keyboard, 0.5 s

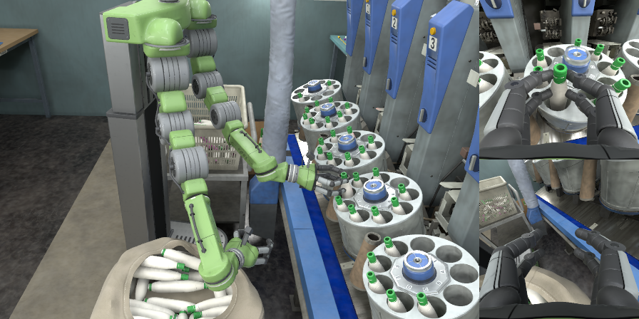R 81 820 911, 44 35 83, 86 11 -50, 50, tips 19 -33 147, 18 33 147, -18 33 147, -18 -33 146. L 360 689 1062, 99 8 -14, -14 7 -99, 13, tips 19 15 145, 18 -14 145, -18 -18 146, -18 18 145. Base. Camera 1566, 2 50 87, 100 -3 0

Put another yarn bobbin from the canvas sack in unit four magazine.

L> d4 f11 w1 x13
